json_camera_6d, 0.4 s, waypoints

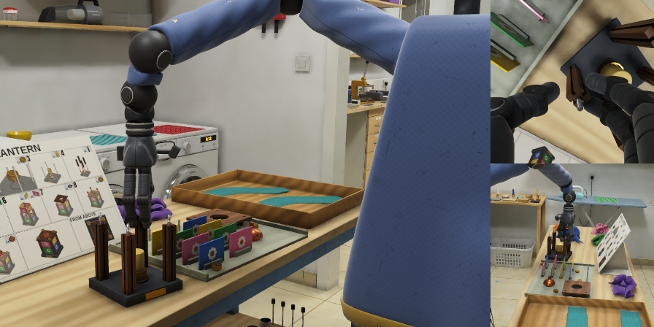R -226 114 1330, 0 99 16, -3 16 -99, 29, tips 0 -26 177, 15 25 178, -15 25 178. Camera 506, 2 -98 -19
{"arm": {"position": [-0.226, 0.114, 1.330], "rotation": [1.000, 0.009, -0.027, -0.028, 0.161, -0.987], "gripper": 0.029, "thumb": [0.000, -0.026, 0.177], "index": [0.015, 0.025, 0.178], "middle": [-0.015, 0.025, 0.178]}}

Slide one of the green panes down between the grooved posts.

{"arm": {"position": [-0.221, 0.052, 1.323], "rotation": [1.000, 0.003, 0.011, 0.011, 0.161, -0.987], "gripper": 0.029, "thumb": [0.000, -0.027, 0.177], "index": [0.015, 0.026, 0.178], "middle": [-0.015, 0.025, 0.178]}}
